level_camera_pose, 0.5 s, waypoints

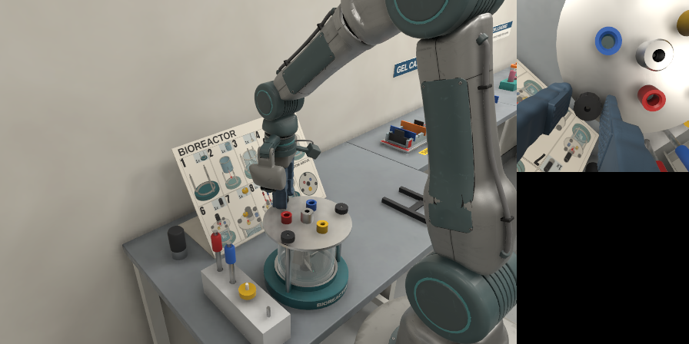R 30 512 757, 0 100 0, -34 0 -94, 36. Base. Camera 698, -2 49 87, 100 4 0
R507628439500600500466500406036 B500500500

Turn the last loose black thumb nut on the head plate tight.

R512628440500600500574500433036
